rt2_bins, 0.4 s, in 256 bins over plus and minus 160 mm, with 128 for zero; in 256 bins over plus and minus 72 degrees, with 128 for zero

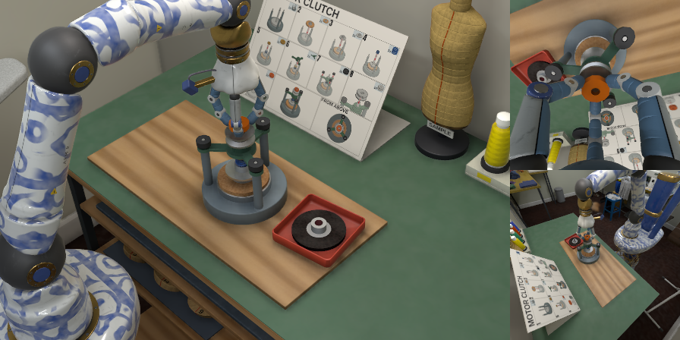R 516 -11 998, 0 0 -100, 72 69 0, 33, tips 0 -24 146, 22 12 146, -21 13 146. Base. Camera -227 -881 1872, 50 56 -66, 71 -70 -5

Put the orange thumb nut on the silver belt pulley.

0 128 129 128 128 128 45 223 128 128 128 128 129 128 128 128 128 128 128 128
